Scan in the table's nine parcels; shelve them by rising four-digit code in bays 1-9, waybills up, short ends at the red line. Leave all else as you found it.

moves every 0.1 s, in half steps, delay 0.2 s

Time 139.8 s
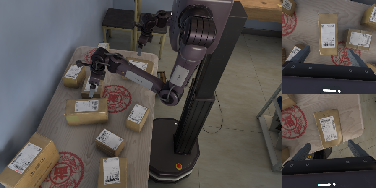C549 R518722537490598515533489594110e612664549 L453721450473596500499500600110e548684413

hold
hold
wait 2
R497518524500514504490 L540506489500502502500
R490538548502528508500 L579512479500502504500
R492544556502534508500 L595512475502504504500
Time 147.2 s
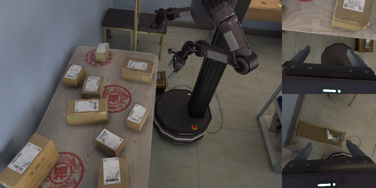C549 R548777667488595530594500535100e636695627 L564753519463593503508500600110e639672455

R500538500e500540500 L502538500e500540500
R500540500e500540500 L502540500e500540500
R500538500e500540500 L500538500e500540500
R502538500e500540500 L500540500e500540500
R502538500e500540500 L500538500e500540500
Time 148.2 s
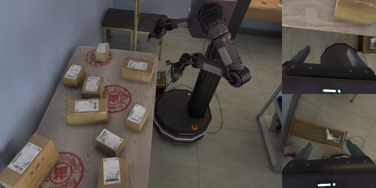C549 R548799667488595530594500535100e636717627 L564775519463593503508500600110e639695455

R502538500e500540500 L500540498e500540500
R502538500e500540500 L500538498e500540500
R500538500e500540500 L502538500e500540500
R500536500e500540500 L502536500e500540500
R500532500e502540500 L500532500e500540498
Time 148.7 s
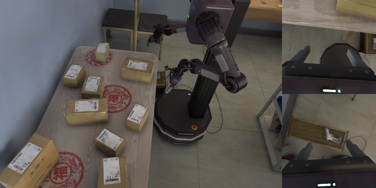C549 R548810667488595530594500535100e636729627 L564786519463593503508500600110e639706455

R502524500e504536500 L500524500e498534496
R502514500e502522500 L502514500e498520498
hold
hold
L500502500
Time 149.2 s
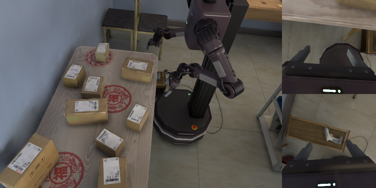C549 R548818667488595530594500535100e637738627 L564794519463593503508500600110e639715455

L500502500
hold
R500502500
R500506500 L502506500
R500512500e500514500 L502514500e500514500
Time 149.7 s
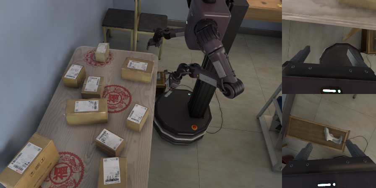C549 R548818667488595530594500535100e637738627 L564794519463593503508500600110e639715455

R500522500e502526500 L500522500e500526498
R500530500e502534500 L500530498e500534498
R500538500e500538500 L500538498e500538500
R502546500e498542500 L500548500e500542502
R502552500e496542500 L500552500e500544504
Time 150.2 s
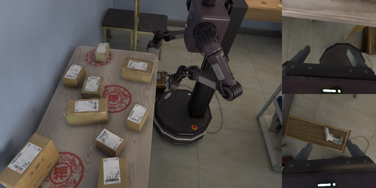C549 R548824667488595530594500535100e637743627 L564800519463593503508500600110e639720455

R500546498e498542500 L502546500e500542502
R500542498e500542500 L502542500e500540500
R500540500e500542500 L502540500e500540500
R502538502e500540500 L500538500e500540500
R502538500e500540500 L500538500e500540500
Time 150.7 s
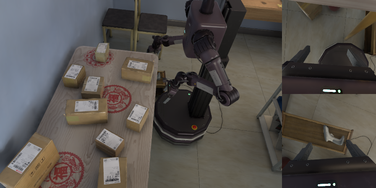C549 R548838667488595530594500535100e636754627 L564813519463593503508500600110e639732455

R500538500e500540500 L500538500e500540500
R500540500e500540500 L502540500e500540500
R500538500e500540500 L502538500e500540500
R500540500e500540500 L500540500e500540500
R502538500e500540500 L500540500e500540500
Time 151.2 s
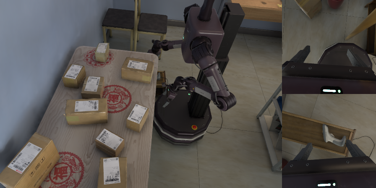C549 R548849667488595530594500535100e636766627 L564825519463593503508500600110e639743455

R502538500e500540500 L500540500e500540500
R500538500e500540500 L500536500e500540500
R500538500e500540500 L500538500e500540500
R500538500e500540500 L502540500e500540500
R500542498e500540500 L502542500e500540500
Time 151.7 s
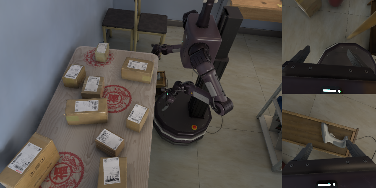C549 R548860667488595530594500535100e636777627 L564835519463593503508500600110e639754455

R500540498e500540500 L500538500e500540500
R502536500e502540500 L500536500e500540500
R502538502e502540500 L500538498e500540500
R500542500e500542500 L502542500e500540500
R500538500e500542500 L502540500e500540500
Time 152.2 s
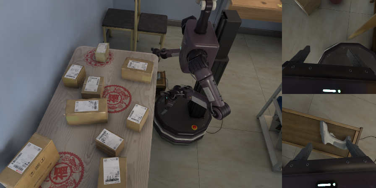C549 R548871667488595530594500535100e636788627 L564847519463593503508500600110e639766455

R500530500e502540500 L500532500e500538498
R500522500e504534500 L500522500e498532496
R500514500e502520500 L500514500e498520498
hold
hold
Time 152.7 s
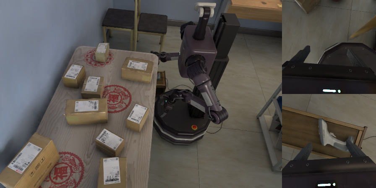C549 R548879667488595530594501535100e637799627 L564855519463593503508499600110e639776455

R500502496
hold
R500500496
hold
R500500500
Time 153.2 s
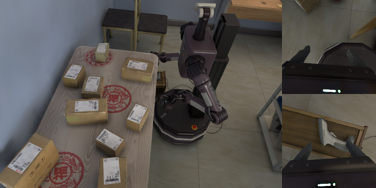C549 R548880666488595530594500535100e637799627 L564856519463593503508500600110e638777455

hold
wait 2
R483526521496502498472
R464554540490502495500
R457564546488500495500
R460564544488500495500
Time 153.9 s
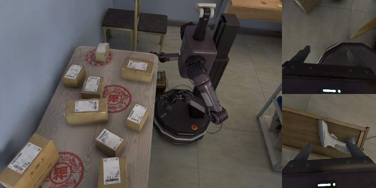C549 R547882668489595530594500534100e634801627 L564856519463593503508500600110e638777455

R466562542490500497500
R472560535492500498500
R483556525
R489552517498500500500
R495550514
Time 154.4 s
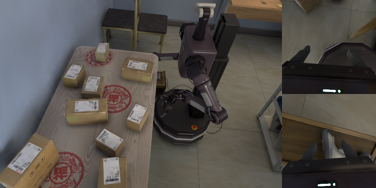C549 R535902680494598519594499534072e610806630 L564856519463593503508500600110e638777455

R497544510
R500526504
hold
hold
R502500500500500500460
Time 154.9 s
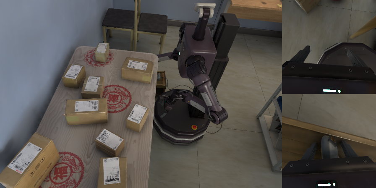C549 R534913683494598519594500534072e599805634 L564856519463593503508500600110e638777455

R500500500500500500460
R500498500500500500460
R500498500500500500460
R500498498500500500460
R500498500500500500462
